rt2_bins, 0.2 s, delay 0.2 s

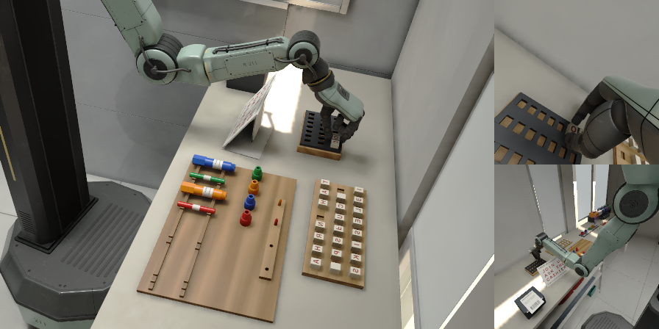R 708 157 51, 2 1 -100, 99 12 2, 7, tips 19 38 149, 21 74 150, 8 54 76, -14 52 67. Base. Camera 767 -869 805, -20 72 -67, 93 36 11

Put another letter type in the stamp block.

0 127 128 131 128 128 128 233 128 126 128 127 130 128 128 128 128 128 128 128 128 128 128
